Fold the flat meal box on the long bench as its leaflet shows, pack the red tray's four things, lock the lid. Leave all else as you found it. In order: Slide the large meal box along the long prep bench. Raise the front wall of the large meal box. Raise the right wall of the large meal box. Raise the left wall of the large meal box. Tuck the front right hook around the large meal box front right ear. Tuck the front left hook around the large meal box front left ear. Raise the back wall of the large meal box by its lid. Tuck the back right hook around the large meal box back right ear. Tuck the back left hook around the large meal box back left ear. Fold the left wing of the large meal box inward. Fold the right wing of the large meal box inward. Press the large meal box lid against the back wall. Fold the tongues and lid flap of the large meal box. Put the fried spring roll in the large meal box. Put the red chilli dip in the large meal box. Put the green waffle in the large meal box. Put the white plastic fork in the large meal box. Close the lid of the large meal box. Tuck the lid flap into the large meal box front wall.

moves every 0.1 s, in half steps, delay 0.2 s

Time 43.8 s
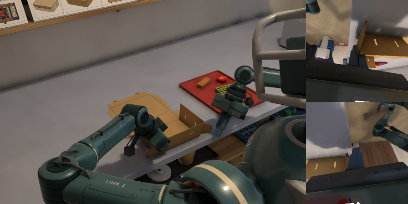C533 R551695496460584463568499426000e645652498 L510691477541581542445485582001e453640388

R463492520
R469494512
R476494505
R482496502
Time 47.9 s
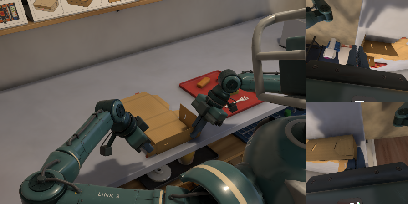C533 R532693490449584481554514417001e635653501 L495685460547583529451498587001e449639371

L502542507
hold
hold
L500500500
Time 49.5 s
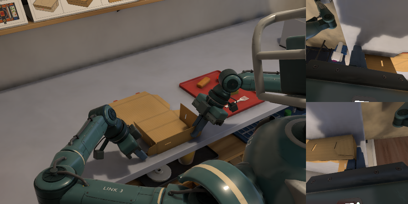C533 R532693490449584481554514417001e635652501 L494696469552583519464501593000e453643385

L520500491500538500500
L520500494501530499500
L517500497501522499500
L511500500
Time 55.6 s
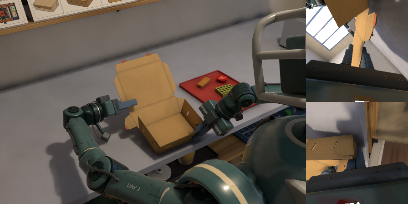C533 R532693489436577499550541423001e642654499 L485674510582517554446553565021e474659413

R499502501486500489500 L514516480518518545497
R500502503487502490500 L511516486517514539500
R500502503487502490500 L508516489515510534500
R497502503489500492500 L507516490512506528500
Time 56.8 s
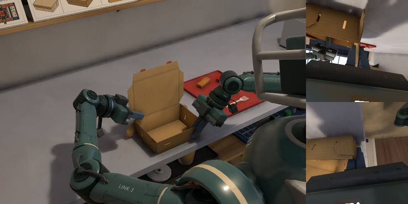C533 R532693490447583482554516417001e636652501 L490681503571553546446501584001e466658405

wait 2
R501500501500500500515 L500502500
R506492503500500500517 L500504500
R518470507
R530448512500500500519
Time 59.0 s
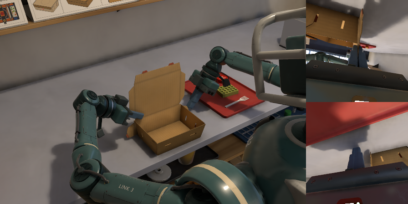C533 R533697537452583473547499412000e617651503 L490681503571553546446501584001e466658405

hold
hold
R507500476500510500500 L501500499
R512500453501516501500 L503500497
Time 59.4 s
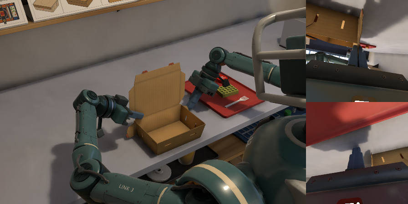C533 R533697537452584473547499412000e617651503 L490681503571553546446501584001e466658405

R507498456501512501500
R495496470
R493498479 L499500499
R494498483e500494503
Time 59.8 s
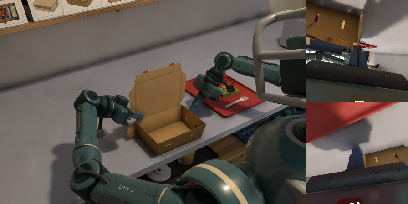C533 R534696528449584479539500408000e627652502 L490681503571553546446501584001e466658404

R493498487
R493498493499504501500
R490498496499516501500
R484498499499528501500
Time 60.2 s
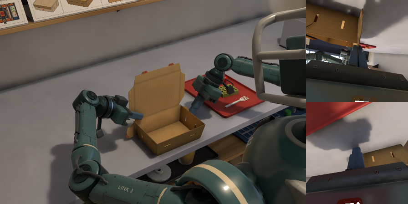C533 R534696526449584479538500408000e628651502 L489681502571554546445501584001e465658404

R479500505499534501500
R475500506499536501500
R479502505500530500500
R483498503501522501500
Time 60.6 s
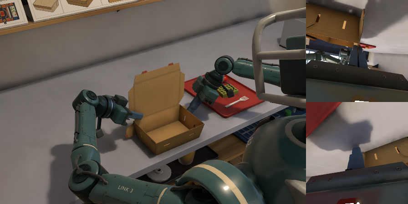C533 R530696527446584491515499401000e629651502 L490681502571554546445501584001e465658404

R489498500
R501500501
R527502510500488500500
R544502523500474500500
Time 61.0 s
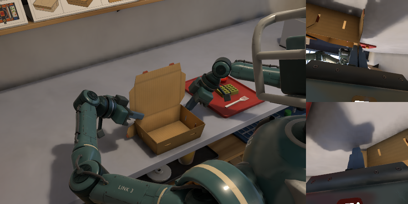C533 R528696527445583497505500400000e629651502 L490681503571553546445501584001e465658404

R519504538500466500500
R481504540500466500500
R475502526500478500500
hold
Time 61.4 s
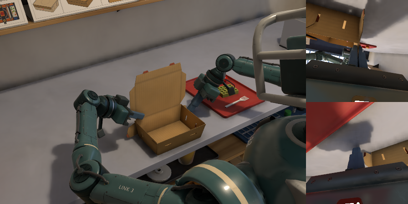C533 R531697534447583485527500404000e624652502 L490681503571553546446501584001e465658404

hold
hold
hold
hold
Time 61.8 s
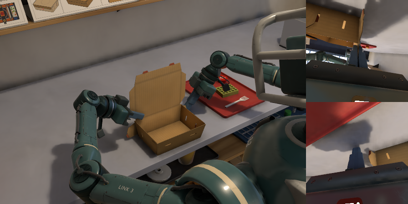C533 R530697535447583483530500405000e621652502 L490681503571553546446501584001e465658404

R490496482500488500500e493492502
R484492462500478500500
R495490456500478500500
R512492459499482499500
R511492460499490499500
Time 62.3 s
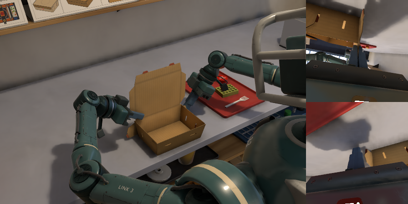C533 R528695530449583478540500408000e621651503 L490681502571553546446501584001e465658404

R501492459500496500500
R494494469
R491496477
R493498485
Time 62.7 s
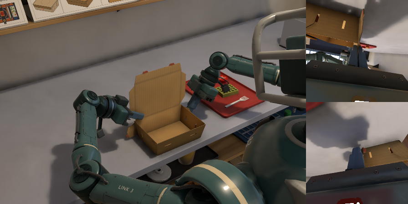C533 R530693521451583475546500411000e624651503 L490681502571553545446501584001e465658404

R494498489
R494498494
hold
hold
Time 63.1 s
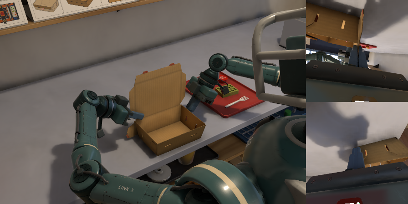C533 R529693518451584475546500411000e624651503 L490681502571553545446501584001e465658404

hold
R514488508499498504500
R529474519494498511512
R526458525485496524500
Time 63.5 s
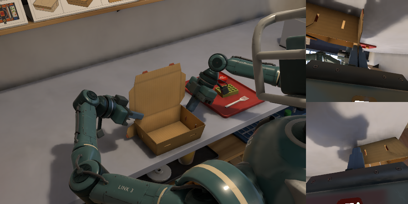C533 R530692519451583474547500412000e625651502 L490681502571553546446501584001e465658404

R512440522476490538519
R500428523475488546500e499510499
R490430519476490541500e486504500
R470458505486494526500
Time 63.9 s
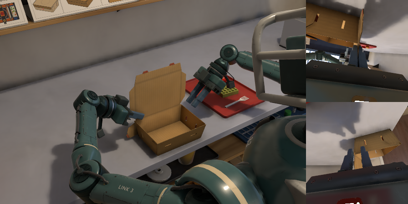C533 R533679525434563459552499414022e629653502 L490681503571553546446501584001e465658404

R455490492494498509493
R452514481
R456526477500502500491
R466528478
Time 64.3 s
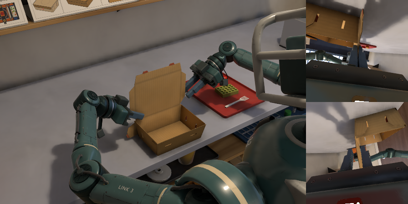C533 R525675523429552453554498416015e622654502 L490681503571553546446501584001e465658404

R476520485
R486510492
R494504497501500499488
R500500500
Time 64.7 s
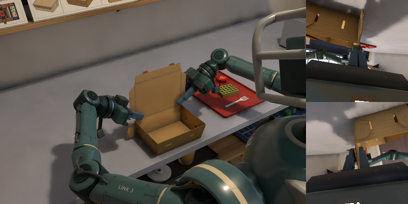C533 R519680519428552453554499416012e619657501 L490681503571553546446501584001e465658404

R500498500500500500500
hold
L500500500500500500515
L499500499
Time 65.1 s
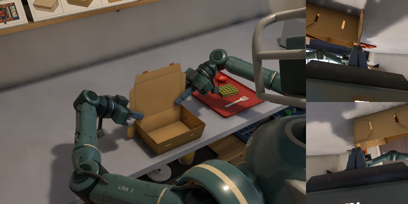C533 R519680519429552453554498416001e619657501 L490681503571553546446501584001e465658404

L493498493499500499514
L473484482
L452470472499500501500
L440470470494498509500
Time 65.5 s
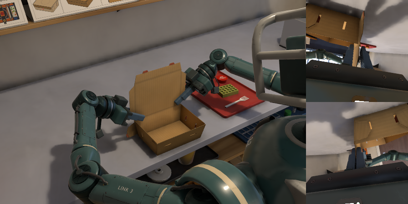C533 R519680520429552453554499416001e619657501 L488680501571553545445502584018e464658403

L437484472490496516494e477460486
L443516484482494530500e487458499
L453546494475492540492
L463566503474492539500
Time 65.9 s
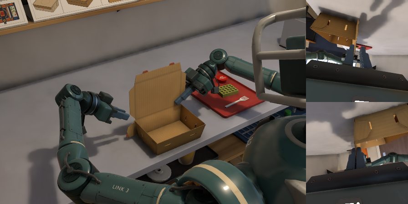C533 R519679519429552454554499416001e619657501 L474677495562566542443501582012e460650400

L469574506479494533494
L487572507486496520500
L500560508496498507500
L503536506
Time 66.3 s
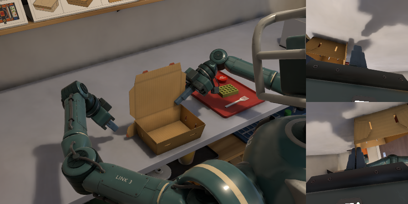C533 R519680519429552454554499416001e619657501 L468692495544584532439501579000e463649405

hold
hold
L515502487500494500500
L532504476500488500500
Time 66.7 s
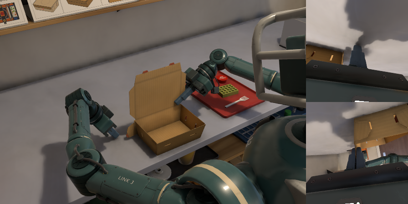C533 R519680519429552454554499416001e619657501 L469697496543584533439500579000e464651405

L532502478499490499500e478504465
L525496491
L523496497
L518496498500500500500
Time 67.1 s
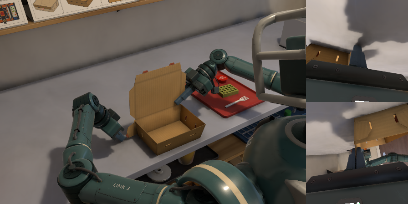C533 R519680519429552454554499416001e619657501 L475697492541584535434501575000e460652399

R499500499 L514496500500498500500
L510498504501496499500
L507498510501486499500
L506498514501474499500
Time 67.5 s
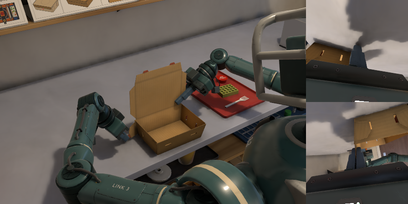C533 R520680520429553454553499415001e619656501 L477697492540585535433501574000e460652398

L506500520501464499500
L507500527501462499500
L512498525501470499500
L509498517500478500500
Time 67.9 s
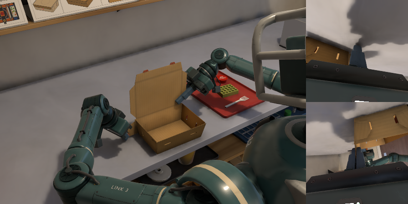C533 R519679520429553454553499415001e619656501 L477697495530585544417501555000e459652396

L504500510
L497500500
L477502480500512500500
L460502472500526500500
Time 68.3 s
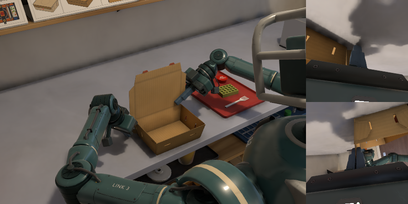C533 R519680520428552454554499416001e619657501 L478697498525585547412501547000e459652397

L460504503501534499500
L472504537501534499500
L491502533500522500500
L497500511
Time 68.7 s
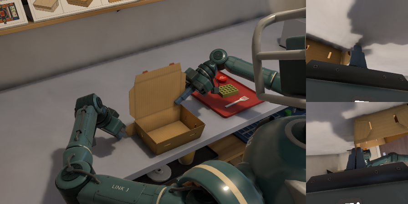C533 R519680519429552454554499416001e619657501 L471697498536584540425501566000e462652402

hold
hold
hold
hold
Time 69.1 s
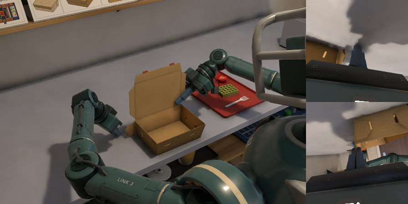C533 R519680519429552454554499416001e619657501 L470697499537584539427501568000e464652404

L521496498500512500500
L541492495500522500500e504490510
L541490484500522500500
L531492471500518500500
L531492471500512500500
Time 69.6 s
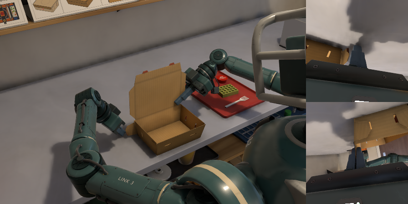C533 R519680520429552454554499416001e619657501 L476696499541584535434501575000e464651405

L534492480
L532494490
R500500500 L524496495
L517496500
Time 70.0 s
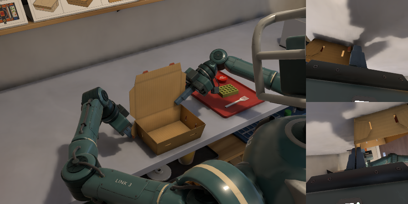C533 R519680519429552453554499416001e619657501 L483694494543584532440500580000e461651401

L513498501
L509498503
hold
hold
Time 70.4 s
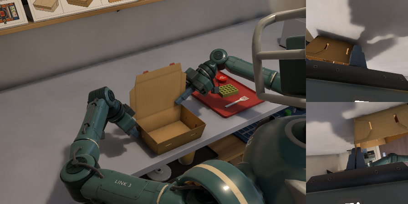C533 R519680520429552453554499416001e619656501 L486694494543585532439501580000e462651401

hold
L484490493503494497500
L463478486507486493510
L450468491514472486509
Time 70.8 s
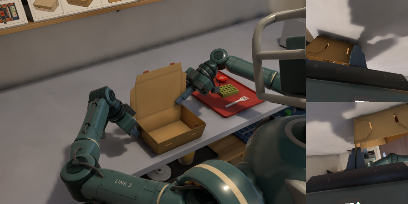C533 R519680520429552453554499416001e619656501 L485693493543584533438500579000e461651400

L453458502522460480510
L455452509525452477500
L459452516522450480506e478496445
L473456527514452489500e487484476
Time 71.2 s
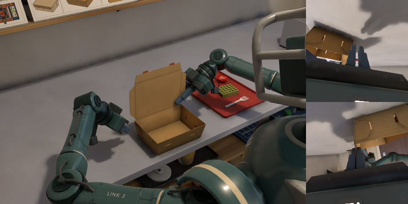C533 R519680519429552453554499416001e619657501 L475684493540572557419499558008e455653387

L489460537507456496500
L515478534501472499500
L534490522
L534500502
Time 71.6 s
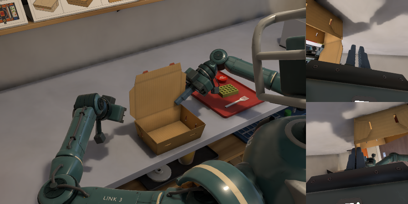C533 R519680519429552454554499416001e619657501 L472676499524566572405501531014e454650386

L524500484
L521500479500504500500
L521500481501512499500
L523500491501530499500
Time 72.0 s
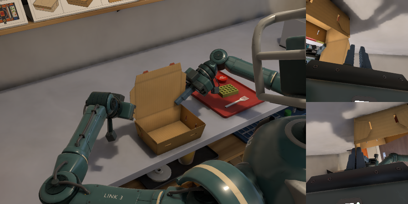C533 R519680519429552453554499416001e619657501 L478676498524566572405500531014e454650385

L521500498500546500504
L523502505499558499500
L526500511499562499500
L524500515501558499500
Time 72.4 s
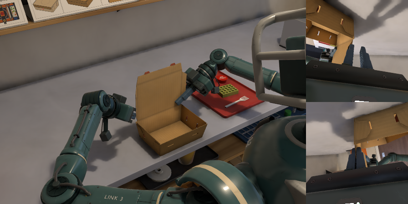C533 R520680519429552452555499417001e619657501 L482676497545566561419501559017e456652390

L523500520501550499495
L523500522501536499500
L523498520500522500500
L514498511500510500500
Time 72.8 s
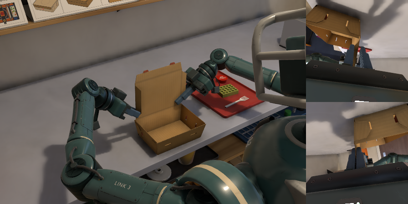C533 R519680520428552454554499416001e619657501 L487676501565565541446501584012e464651405

L504500504500502500488
L499502501500500500500
hold
hold
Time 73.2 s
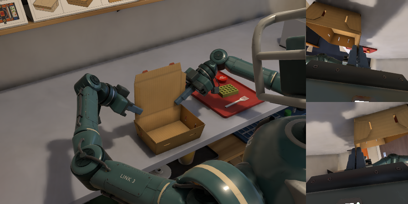C533 R519680520428552454553498415001e619657501 L489676502567564538450502586003e466650409

L500500500
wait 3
R501498501500500500515
R509494506500500500514
R530480518
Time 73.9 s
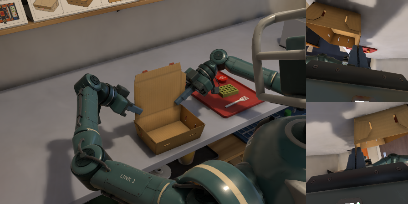C533 R519680520428552454553498415006e619657501 L489676502567564538450502586002e466650409

R548464531
R554460536501508499500e541472504
R551466536501518496500
R533486529501534493500
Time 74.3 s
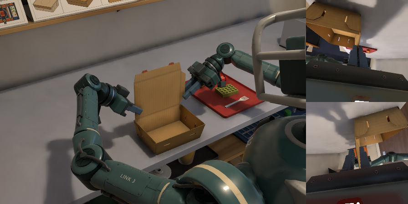C533 R528673526428553456551498414015e625653502 L489676502567564537450502586002e466650409

R509504523501548490500
R500514517501554490500
R500516517501556490500
R500516517501556487500
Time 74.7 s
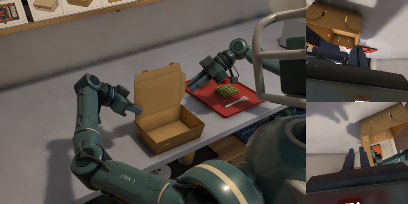C533 R532673531421559482520497402015e637651501 L489676502567564537450502586002e466650409

R499512516501550490500
R499504510501530496500
hold
R500500500500502500500
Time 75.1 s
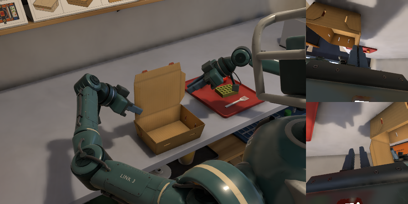C533 R531675534424564509486498401015e642648500 L489676502567564537450502586002e466650409

hold
hold
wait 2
R481500490499500499500
R466500478499498499500e475494509
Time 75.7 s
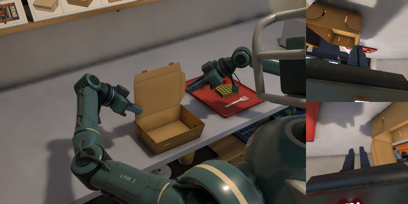C533 R531675534424564510485498401015e642648500 L489676502567564537450502586002e466650409

R477500472
R501500470
R510500473500496500500
R505500474500490500500
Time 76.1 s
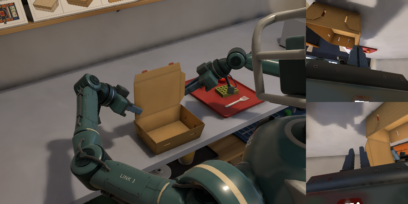C533 R527675529424565509486498401015e641647501 L489676502567564537450502586002e466650409

R497502477500472500500
R491502480500452500503
R484500482499442501500
R479500485499438501500
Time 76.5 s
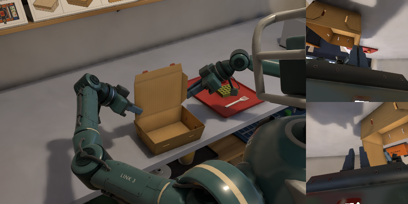C533 R528675525424565498501498400015e639648501 L489676502567565536451502587003e467650409

R474500489499442501500
R472500492500450500495
R472498492500466500500
R473498490499478501500
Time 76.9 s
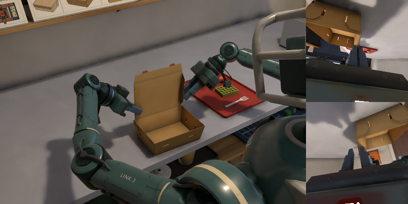C533 R524675522431564465543498410017e623650503 L488676502566565538450502586002e466650409

R484500493501488501500
R493500499501496501488
hold
hold
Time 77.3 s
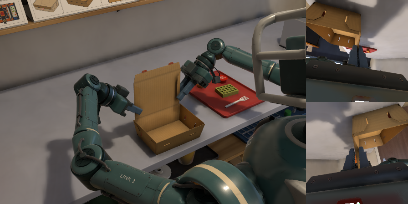C533 R520675520437563455556498417008e616650503 L488676502566564538449502586002e466650409

hold
hold
R500500500500502500500
hold
hold
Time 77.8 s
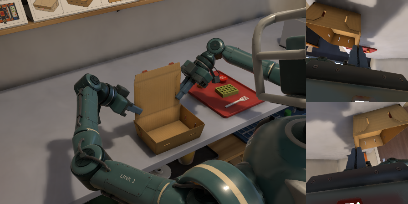C533 R520675520437563455556498417002e616650503 L489676502566564538450501586002e466650409

hold
R501498499500500500510
R504498496500500500523
R506498494e513494501
R506500494500500500524
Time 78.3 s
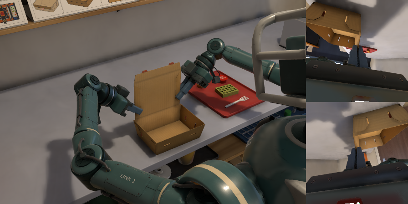C533 R520675520437563455556497417009e617650503 L489676502567564538450502586002e466650409

R506500494
R510496496
R524478510
R538458524499504499495
